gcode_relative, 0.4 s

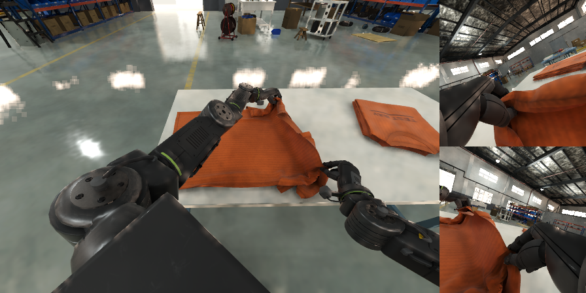R 530 -37 903, 46 48 -75, 86 -4 50, 0, tips 13 37 105, 19 46 107, 4 45 106, -10 38 102, -23 40 92. L 792 244 902, 43 -47 -77, -79 21 -57, 0, tips 11 -42 101, 17 -48 105, 2 -49 106, -10 -41 103, -23 -43 92. Base. Head 40 48. Camera 115 51 1301, 51 43 -74, 64 -77 0

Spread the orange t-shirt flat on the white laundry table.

T1 G91 G1 X3.4 Y-3.8 Z-8.9 A-2.5 B1.3 C-2.5 S0.0
T2 G91 G1 X3.5 Y-4.3 Z-9.5 A0.7 B-0.5 C4.2 S0.0
